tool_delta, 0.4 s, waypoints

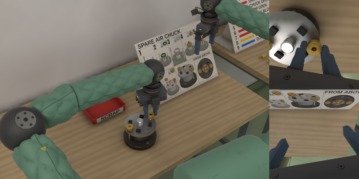R 305 741 1201, 0 100 0, 67 0 75, 110. L 59 875 912, 0 100 0, 93 0 37, 29. Camera 986, 0 64 77, 100 1 0

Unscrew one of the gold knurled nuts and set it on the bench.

R501500500500500500500 L500495486500500509490
